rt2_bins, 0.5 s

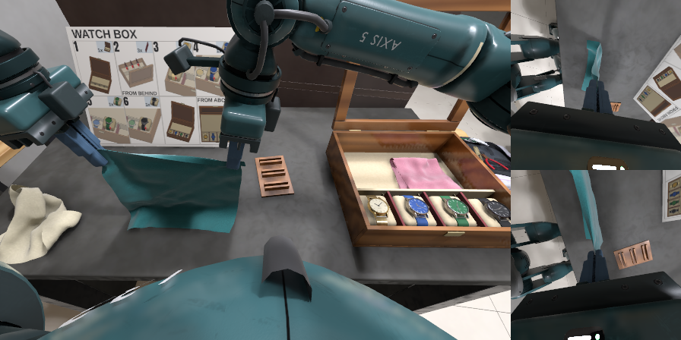R 345 67 183, -2 20 -98, 100 9 0, 2. L 325 282 187, 2 -21 -98, 100 5 1, 2. Base. Head 6 49. Camera 107 8 433, 66 7 -75, 10 -100 0

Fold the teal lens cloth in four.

0 148 131 111 128 128 128 252 149 129 111 128 128 128 255 128 128 128 128 128
